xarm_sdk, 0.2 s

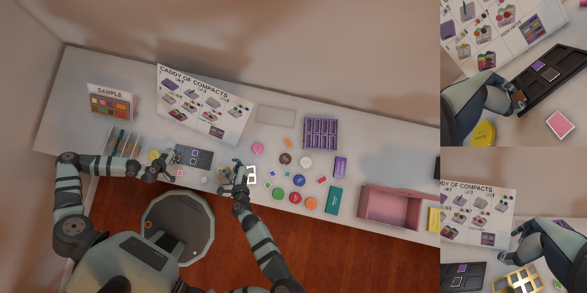R 507 -94 236, 10 66 -75, 99 -16 -1, 28, tips 13 11 104, 13 68 105, 5 36 63, -8 34 55. L 425 144 28, 8 -25 -97, -96 -29 -1, 12, tips 12 -23 104, 12 -56 105, 5 -38 52, -9 -37 46. Base. Camera 450 -89 1239, 10 7 -99, 50 -86 -1
right.set_servo_cartesian([506.9, -93.5, 235.7, -179.0, -41.8, 79.9])
right.set_gripper_position(298)
right.move_thumb(12.7, 11.2, 104.3)
right.move_index(12.7, 67.6, 105.3)
right.move_middle(5.5, 36.4, 62.6)
right.move_ring(-8.5, 34.1, 55.2)
left.set_servo_cartesian([425.2, 143.9, 27.6, -179.4, -15.2, -73.4])
left.set_gripper_position(126)
left.move_thumb(12.4, -22.7, 104.0)
left.move_index(12.4, -56.0, 105.2)
left.move_middle(5.3, -38.3, 52.1)
left.move_ring(-8.6, -36.7, 46.2)
base.move(0.0, 0.0, 0.0)

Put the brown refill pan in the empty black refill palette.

right.set_servo_cartesian([507.2, -93.7, 235.5, -178.9, -41.8, 79.9])
right.set_gripper_position(300)
right.move_thumb(12.6, 11.3, 104.2)
right.move_index(12.7, 67.4, 105.3)
right.move_middle(5.4, 36.4, 62.7)
right.move_ring(-8.5, 34.1, 55.3)
left.set_servo_cartesian([426.8, 141.5, 24.8, -179.3, -15.2, -73.5])
left.set_gripper_position(0)
left.move_thumb(12.9, -29.2, 102.4)
left.move_index(13.4, -50.1, 103.7)
left.move_middle(5.3, -38.4, 52.0)
base.move(0.1, -0.2, 0.0)
